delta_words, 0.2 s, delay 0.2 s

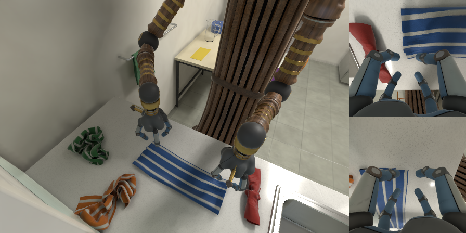R -98 727 518, -1 100 0, 97 1 26, 66, tips 0 -43 179, 42 0 179, 0 43 179, -43 0 178. L 232 718 312, 0 100 0, -96 0 -26, 65, tips 0 43 179, 43 0 179, 0 -42 179, -43 0 179. Camera 1701, 0 75 67, 100 0 0

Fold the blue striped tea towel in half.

R down 23 away 6 open 1t500500500i500500500m500500500r500500500 L right 5 down 26 away 11 tipaway 0 close 1t500500501i500500500m500500500r500500500
